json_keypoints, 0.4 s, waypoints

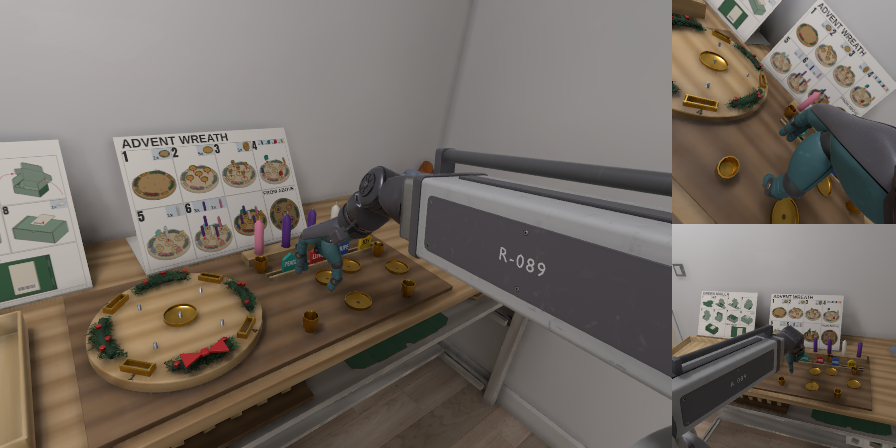R 632 -50 95, 2 1 -100, 96 28 2, 61, tips 15 9 122, 24 85 123, 7 86 123, -9 31 78, -18 32 70. Base. Camera 126 279 493, 73 -53 -43, -54 -84 10
{"arm": {"points": [629.8, -50.5, 215.1, 592.7, -61.0, 94.4, 670.8, -38.7, 95.8], "thumb": [15.4, 9.2, 122.1], "index": [23.9, 85.4, 123.3], "middle": [6.6, 85.6, 122.9], "ring": [-9.1, 31.1, 78.4], "little": [-18.0, 32.4, 69.8]}, "base": [0.0, 0.0, 0.000]}

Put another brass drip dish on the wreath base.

{"arm": {"points": [609.4, -137.7, 190.1, 571.4, -148.7, 69.7, 649.8, -126.3, 70.5], "thumb": [15.4, 9.8, 122.1], "index": [23.8, 86.4, 123.3], "middle": [6.6, 85.8, 122.9], "ring": [-8.2, 31.4, 77.0], "little": [-17.7, 32.8, 70.8]}, "base": [-0.1, 0.2, 0.000]}
